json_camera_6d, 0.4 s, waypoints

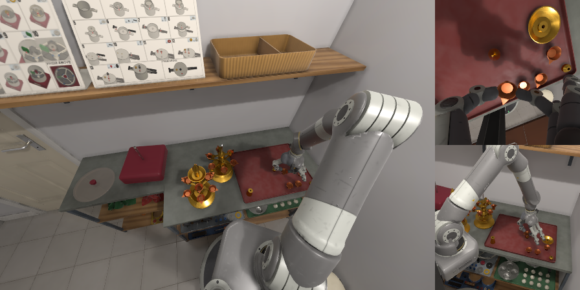R 414 160 893, 5 65 76, 95 20 -23, 31, tips 0 -29 158, 30 114 166, 0 26 160, -30 109 168. Base. Head 18 50. Camera 908, 0 -64 -77
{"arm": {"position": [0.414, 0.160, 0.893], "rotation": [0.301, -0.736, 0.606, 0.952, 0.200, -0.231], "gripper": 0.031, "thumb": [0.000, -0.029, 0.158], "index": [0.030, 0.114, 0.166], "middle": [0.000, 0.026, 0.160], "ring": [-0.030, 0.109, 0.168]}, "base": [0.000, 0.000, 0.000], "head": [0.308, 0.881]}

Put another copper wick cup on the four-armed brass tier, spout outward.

{"arm": {"position": [0.312, 0.111, 0.824], "rotation": [0.149, -0.761, 0.632, 0.988, 0.090, -0.124], "gripper": 0.016, "thumb": [0.000, -0.022, 0.155], "index": [0.030, 0.105, 0.172], "middle": [0.000, 0.016, 0.156], "ring": [-0.030, 0.097, 0.175]}, "base": [0.000, 0.000, 0.000], "head": [0.307, 0.880]}
